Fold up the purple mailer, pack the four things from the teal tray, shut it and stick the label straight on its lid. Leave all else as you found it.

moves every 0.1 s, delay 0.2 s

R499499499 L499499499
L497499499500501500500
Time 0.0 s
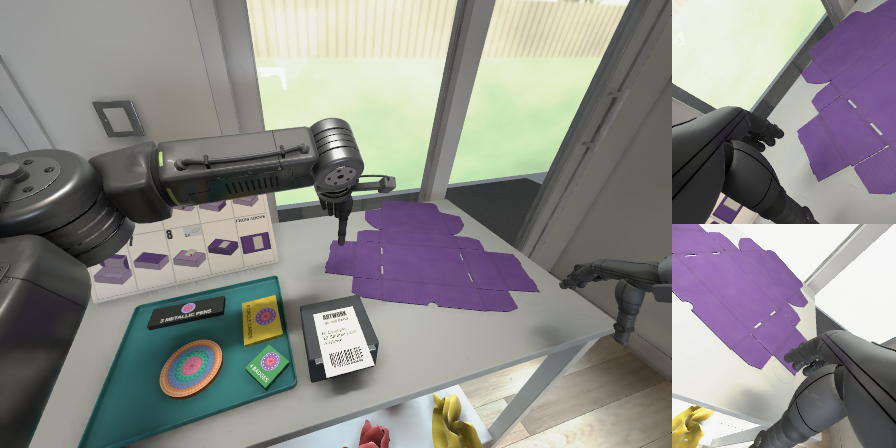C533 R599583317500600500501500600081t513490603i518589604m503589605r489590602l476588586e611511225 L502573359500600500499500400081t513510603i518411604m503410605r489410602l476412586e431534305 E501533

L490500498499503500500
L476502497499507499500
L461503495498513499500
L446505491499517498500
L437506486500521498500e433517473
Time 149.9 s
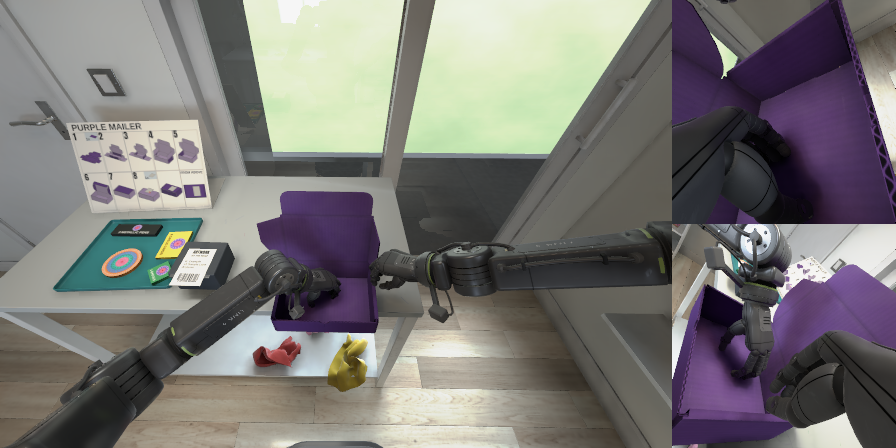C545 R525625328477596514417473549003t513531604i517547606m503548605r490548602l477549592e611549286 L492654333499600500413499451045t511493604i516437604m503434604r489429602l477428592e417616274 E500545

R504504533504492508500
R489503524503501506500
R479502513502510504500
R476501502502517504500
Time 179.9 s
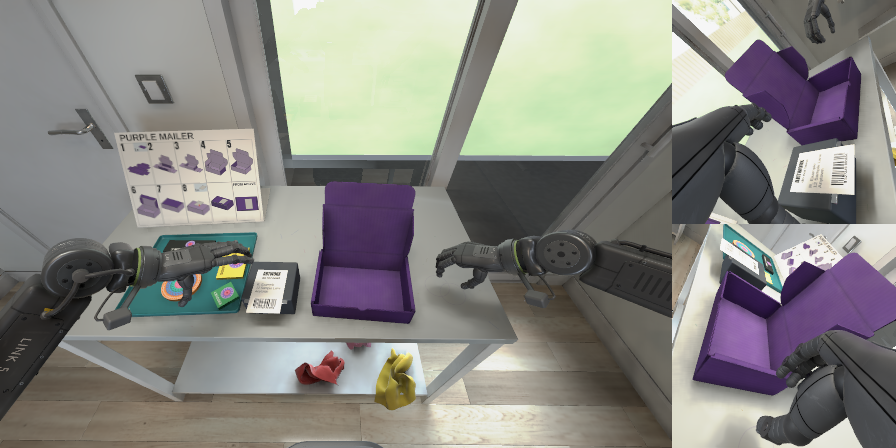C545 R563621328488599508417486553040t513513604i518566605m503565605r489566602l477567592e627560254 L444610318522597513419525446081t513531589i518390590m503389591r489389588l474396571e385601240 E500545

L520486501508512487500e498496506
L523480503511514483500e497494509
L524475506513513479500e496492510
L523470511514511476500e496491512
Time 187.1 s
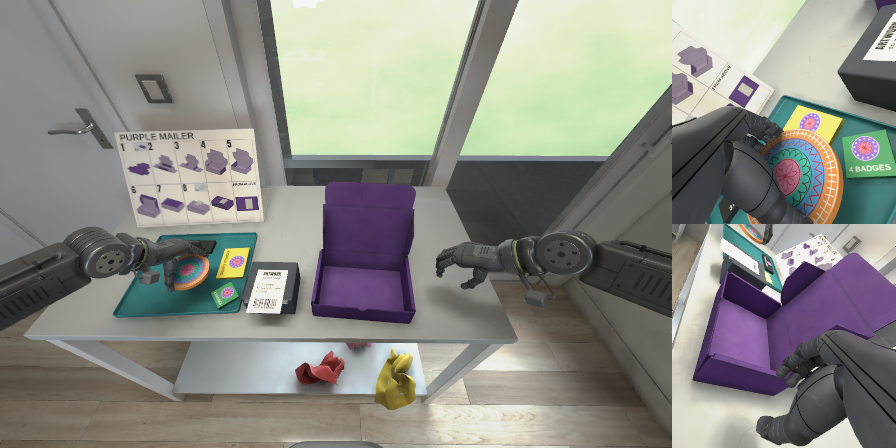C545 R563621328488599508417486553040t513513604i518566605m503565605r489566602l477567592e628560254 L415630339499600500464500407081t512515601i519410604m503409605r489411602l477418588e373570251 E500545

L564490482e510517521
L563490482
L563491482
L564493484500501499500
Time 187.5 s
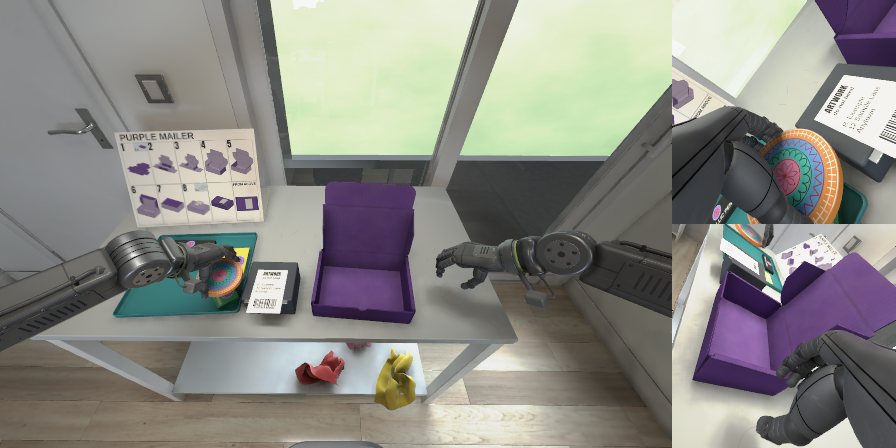C545 R563621328489599508417486553040t513513604i518566605m503565605r489566602l477567592e627560254 L437627333500600500464500407081t512515601i518409604m503408605r489411602l477418588e376575256 E500545

L565496487
L565498489500502500500e537530542
L566501491e540519547
L566502492m500506501r501505501e542506551
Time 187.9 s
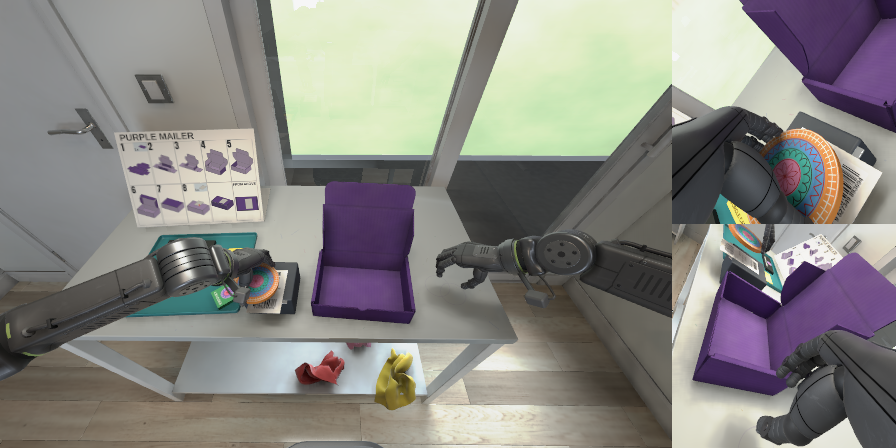C545 R563621328489599508417486553040t513513604i518566605m503565605r489566602l477567592e627560254 L460625328500600500463500407081t512515601i518410604m503408605r489411602l477418588e383585267 E500545

L566502493500501499500e546497553
L565502494e549491551
L563502496e553487548
L562502499500501500500e556480545
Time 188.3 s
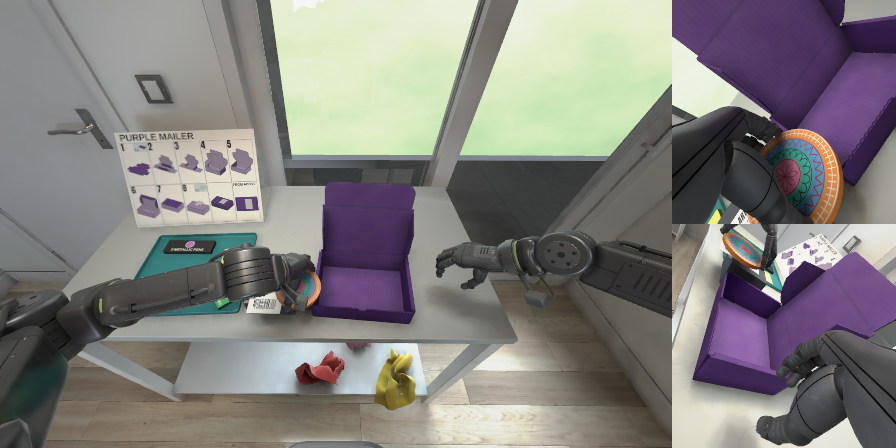C545 R563621328489599508417486553040t513513604i518566605m503565605r489566602l477567592e627560254 L483626325500600500462500407081t512515601i518410604m503408605r489411602l477418588e398589285 E500545

L556504510e553475539
L549505521e549469533
L543505531e545466527
L537504533e543469521
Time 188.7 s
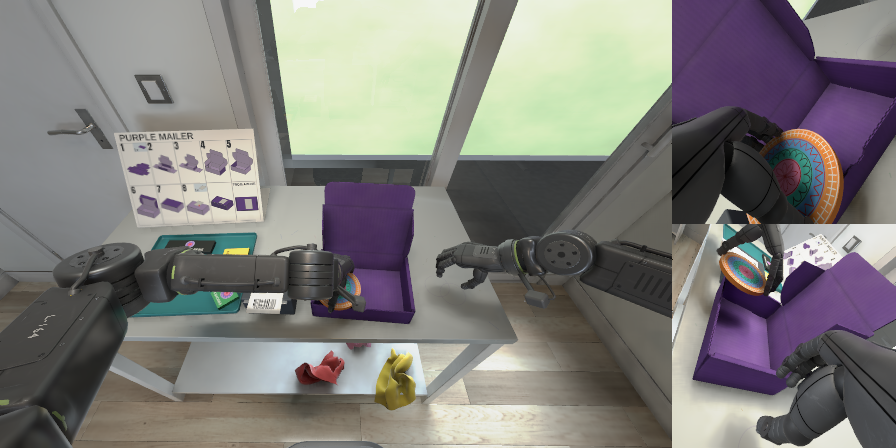C545 R563621328488599508417486553040t513513604i518566605m503565605r489566602l477567592e627560254 L505628327499600500461499408081t513515601i518410604m503408605r489411602l477418588e417583301 E500545

L524502524
L511500512
hold
hold
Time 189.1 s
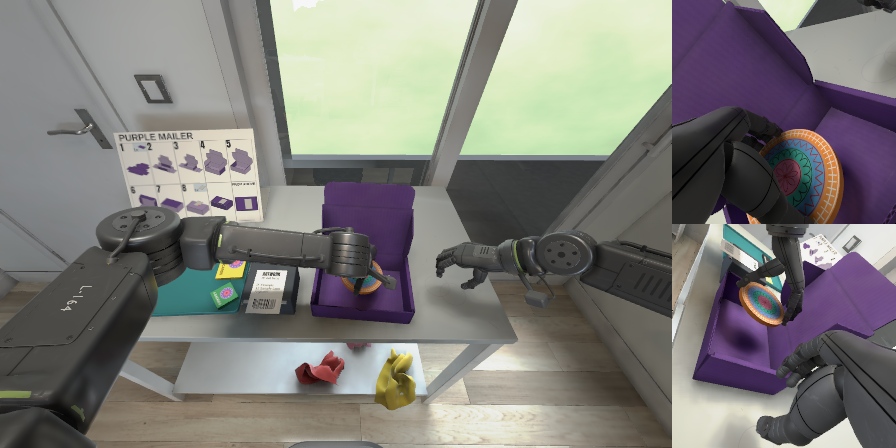C545 R563621327488599508417486553040t513513604i518566605m503565605r489566602l477567592e627560253 L517629337499600500461499408081t513515601i518410604m503408605r489411602l477418588e432573309 E500545

hold
hold
hold
hold
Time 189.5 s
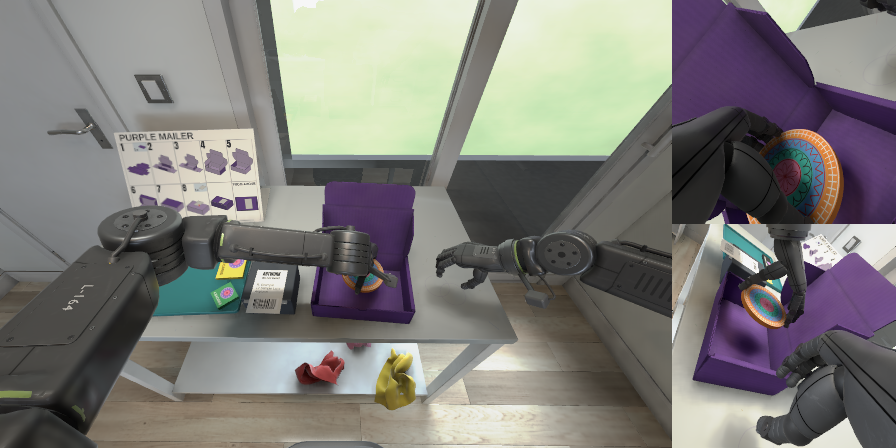C545 R563621328488599508417486553040t513513604i518566605m503565605r489566602l477567592e627560254 L517629337500600500461500408081t513515601i518410604m503408605r489411602l477418588e433573309 E500545

L498499499
hold
hold
hold
L499515500
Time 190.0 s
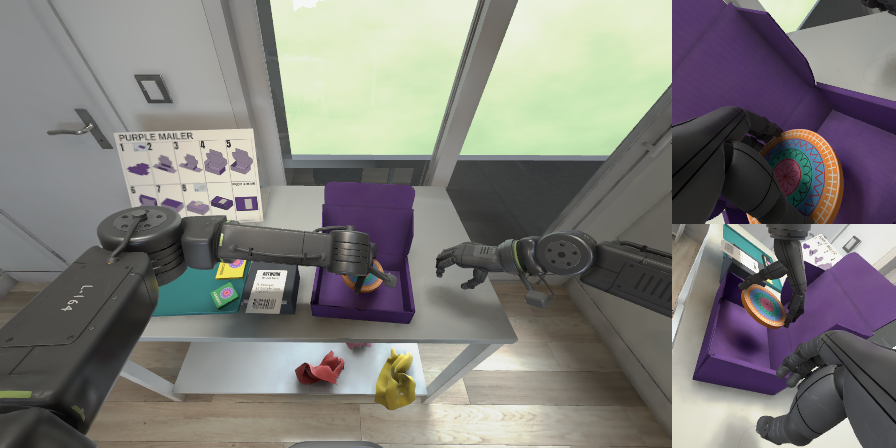C545 R563621327488599508417486553040t513513604i518566605m503565605r489566602l477567592e627560254 L517629337500600500461500408081t513515601i518410604m503408605r489411602l477418588e432573309 E500545

L499531501
L499543502
L499544502i498510503m501505501r501506502e507521495
L499539501
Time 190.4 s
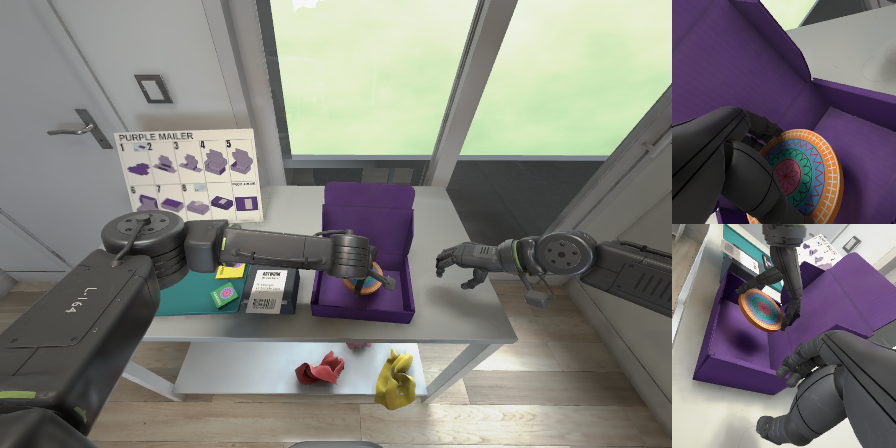C545 R563621328488599508417486553040t513513604i518566605m503565605r489566602l477567592e627560254 L517634338500600500461500408081t513515601i518410604m503408605r489411602l477418588e433575309 E500545

L499532500
L499525499m501505500r501504501
L499518500
L499511499
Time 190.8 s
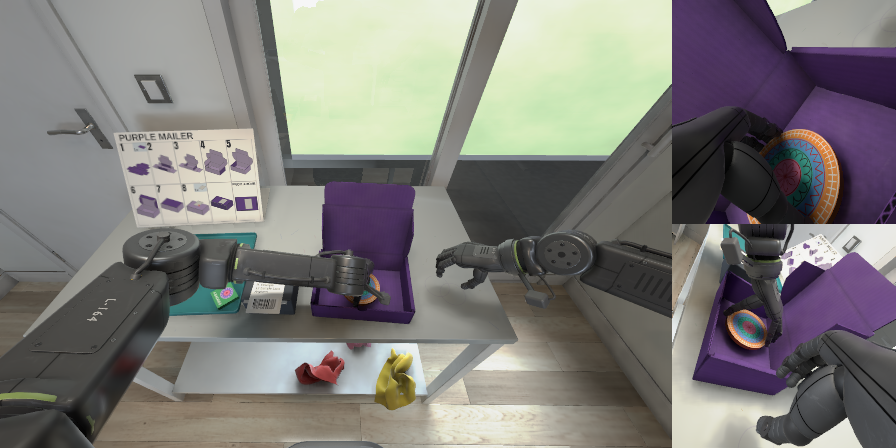C545 R563621327488599508417486553040t513513604i518566605m503565605r489566602l477567592e627560254 L517648338500600499461499408081t513515601i518409604m503408605r489411602l477418588e435583307 E500545

hold
hold
hold
Lt499494502i499505502m500503501r501502501
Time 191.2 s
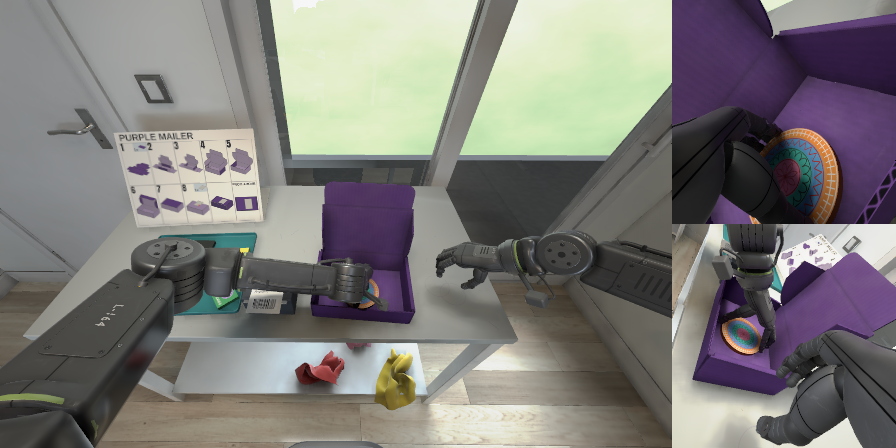C545 R563621328488599508417486553040t513513604i518566605m503565605r489566602l477567592e627560254 L517653339500600500461500408081t513515601i517409604m503408604r489411602l477418588e436586306 E500545

L499500499t500501500i501500500m500501500r501500500
Lt500501499i500499499m500499499r500499500l500499500
Lt500501499i500498499m500498499r500498499l501500500
Lt500501498i499497498m500497498r500497499l501499500
Lt500502498i500497498m500497498r500497498l500498499
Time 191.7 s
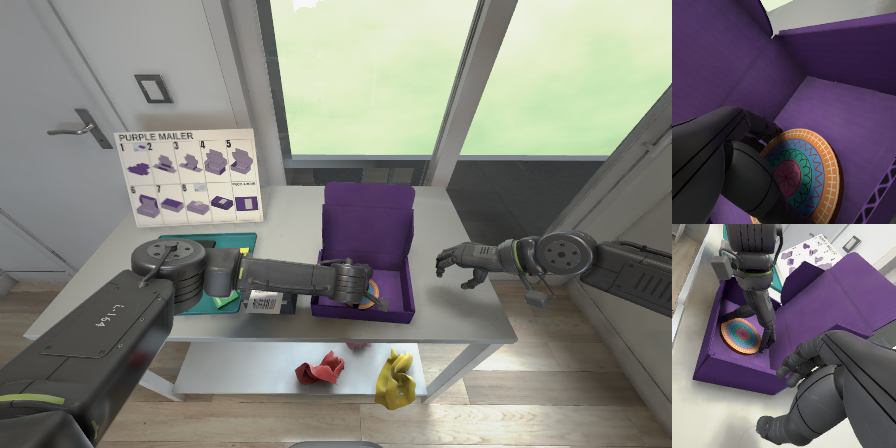C545 R563621328488599508417486553040t513513604i518566605m503565605r489566602l477567592e627560254 L517653339500600500461500408081t513517600i518409603m503408604r489411602l477418588e436586306 E500545

Lt498505497i500492495m500493496r500493496l500494497
Lt500504498r500493496l499494496
Li500495497r500492495l500493495
Li500499499l500491493
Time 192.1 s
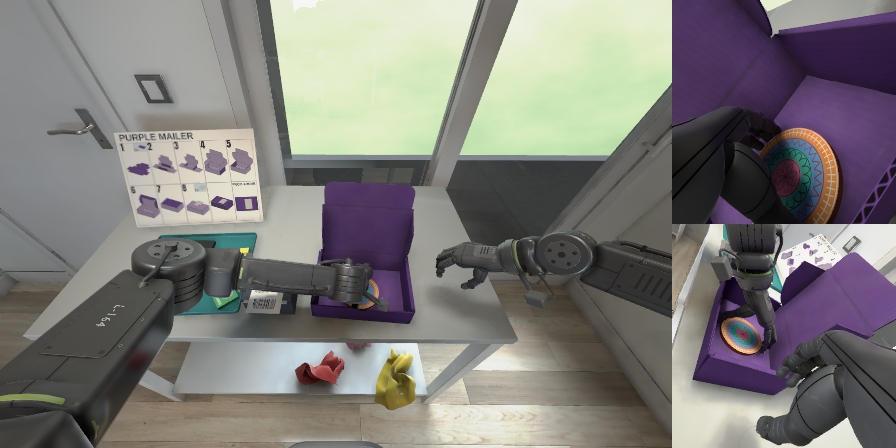C545 R563621328488599508417486553040t513513604i518566605m503565605r489566602l477567592e627560254 L517653339500600500461500408081t512520598i517404601m503404601r489406600l477416588e436586306 E500545

hold
Ll499493495
L499493499
L499483498
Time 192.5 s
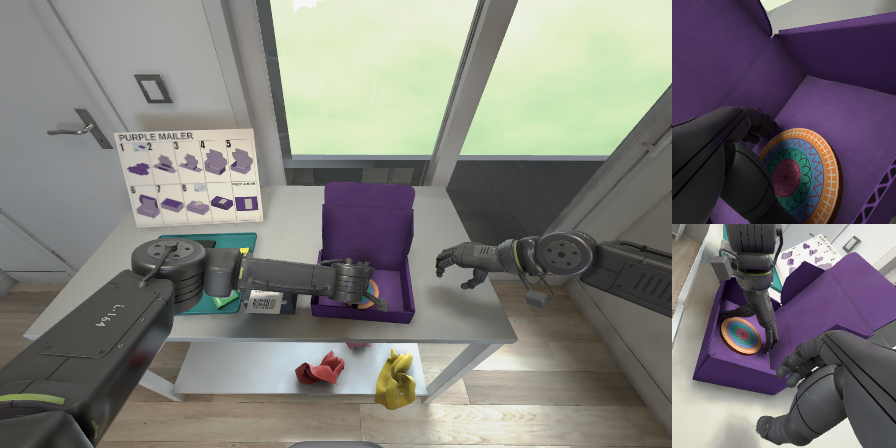C545 R563621328488599508417486553040t513513604i518566605m503565605r489566602l477567592e627560254 L517653339500600500461500408081t513522597i518400598m503399599r489399595l478408583e436586306 E500545

L498467496l499497498
L497453494e492473508
L492446488
L485447481
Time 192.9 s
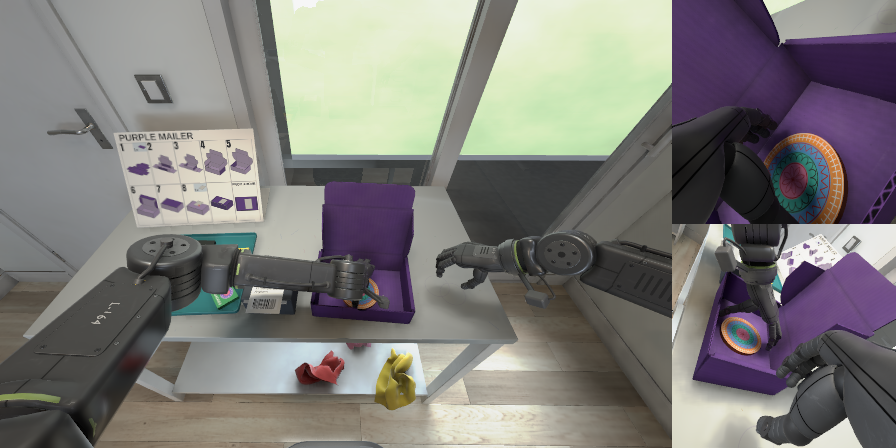C545 R563621327488599508417486553040t513513604i518566605m503565605r489566602l477567592e627560254 L517648338500600500461500408081t513522597i518400598m503399599r489399595l477404579e435583306 E500545

L473457473e472466501
L460472466e465463497
L448485468500498501500e456466491
L440493478499495501500e450477483
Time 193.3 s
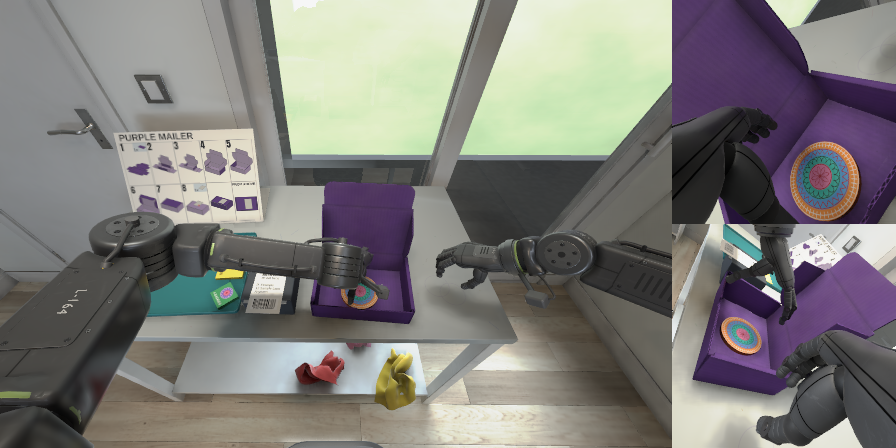C545 R563621327488599508417486553040t513513604i518566605m503565605r489566602l477567592e627560254 L512630332501600500461501408081t513522597i518400598m503399599r489399595l477403579e428573308 E500545

L435496491499493500500e445484475
L432497499499491500500e443489468
L431497503499491500500e444491462
L431497505499491501500e448493458
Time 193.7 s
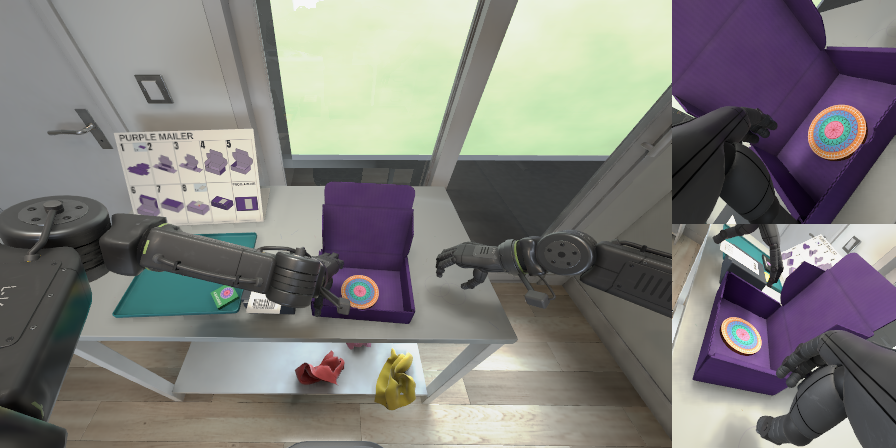C545 R563621328488599508417486553040t513513604i518566605m503565605r489566602l477567592e627560254 L493626325501600501465501406081t513522597i518400598m503399599r489398595l477403579e411564303 E500545

L432498507499491501500e453496455
L433498509500490501500
L436499516500490501500
L441501526500490500500
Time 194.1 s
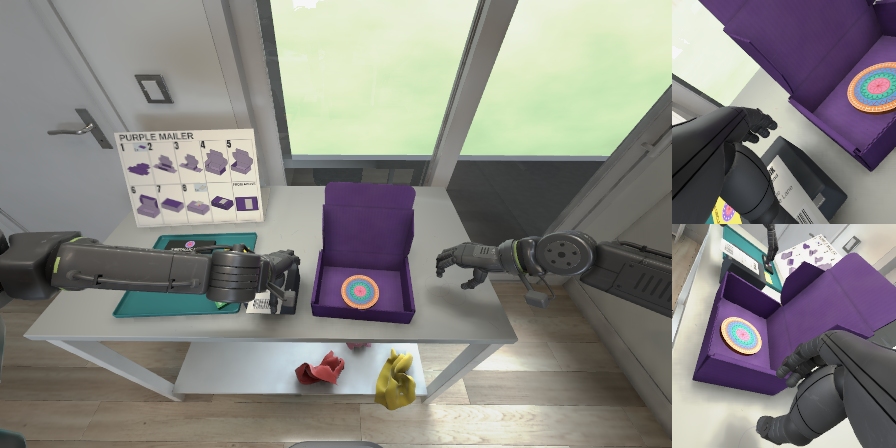C545 R563621328488599508417486553040t513513604i518566605m503565605r489566602l477567592e627560254 L470625326501600500476500403081t513522597i518400598m503399599r489398595l477403579e392561288 E500545

L446502537500490500500
L451503544500490500500
L454503548500490501500e501496502
L455503549501490501500e504495507
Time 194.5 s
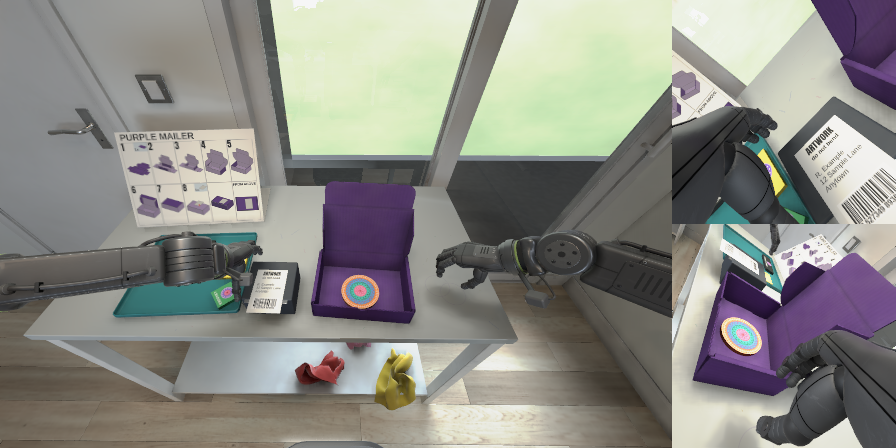C545 R563621328488599508417486553040t513513604i518566605m503565605r489566602l477567592e627560254 L448626335501600500488500401081t513522597i518400598m503399599r489398595l477403579e382560275 E500545

L457507547501490501500
L460514543501491500500
L469526533501493500500
L482539520
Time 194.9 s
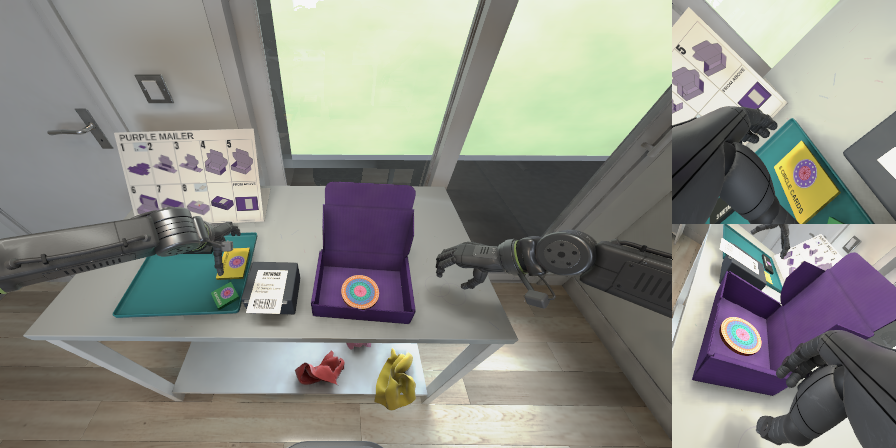C545 R563621328488599508417486553040t513513604i518566605m503565605r489566602l477567592e627560254 L432627352500600499500499400081t513522597i518400598m503399599r489398595l477403579e382559276 E500545

L493539508501498501500
L499526501
hold
hold
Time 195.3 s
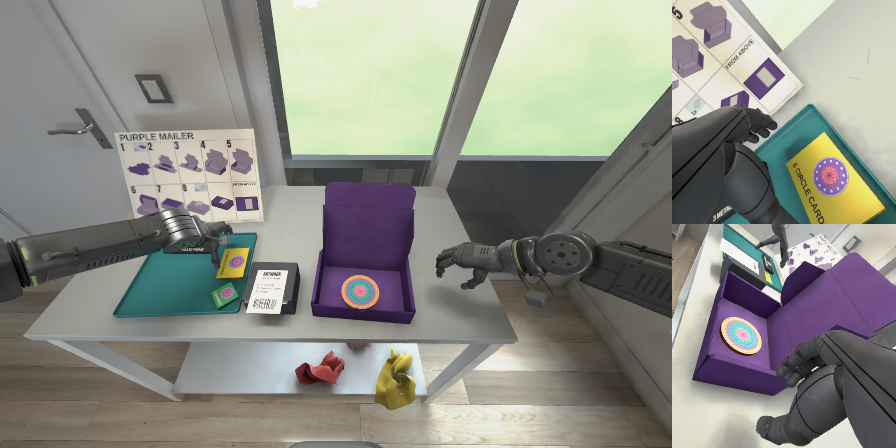C545 R563621328488599508417486553040t513513604i518566605m503565605r489566602l477567592e628560254 L424639361501600500506499400081t513522597i518400598m503399599r489398595l477403579e386564281 E500545

hold
hold
hold
L501510500t500502498i500497498m500497498r500498498l499497497
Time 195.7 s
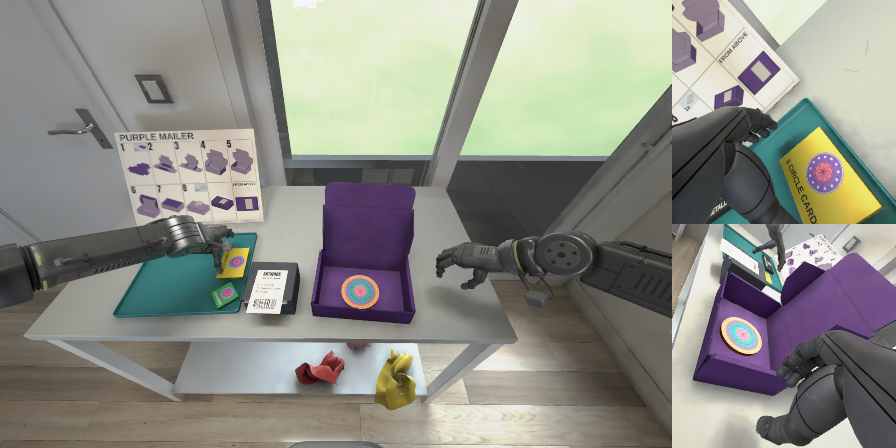C545 R563621328488599508417486553040t513513604i518566605m503565605r489566602l477567592e627560254 L424642361500600500506500400081t513522597i518400598m503399599r489398595l477403579e386565281 E500545

L502521500t500504497i500496497m500496497r500496497
L503526500l499497497
L502525500l499497497e509509509
L502521499e508507508
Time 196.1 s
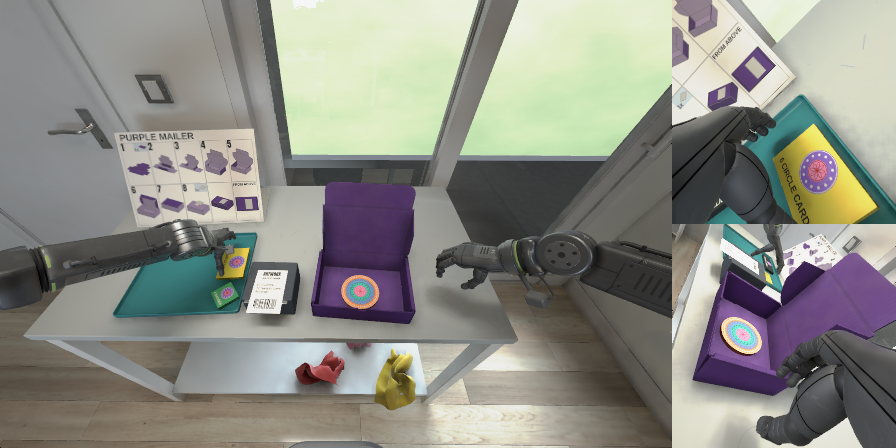C545 R563621328488599508417486553040t513513604i518566605m503565605r489566602l477567592e627560254 L424646361500600500506500400081t513525595i518397595m503396597r489396593l476402578e387567282 E500545

L500517499e506508505
L501510498l500498498
L500505499
hold
